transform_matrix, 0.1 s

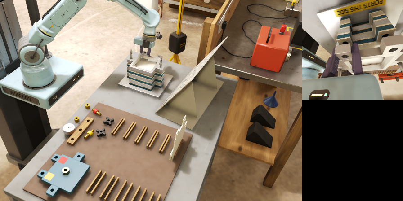R 517 318 125, 0 -16 -99, 100 -2 0, 27. Base. Camera 1027 -869 962, -28 69 -66, 91 40 4
matrix: 0.015 1.000 -0.002 0.517 0.987 -0.015 -0.160 0.318 -0.160 0.000 -0.987 0.125; gripper: 0.027
base: 0.000 0.000 0.000

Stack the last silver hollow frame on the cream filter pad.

matrix: 0.015 1.000 0.001 0.517 0.986 -0.015 -0.167 0.318 -0.167 0.004 -0.986 0.122; gripper: 0.000
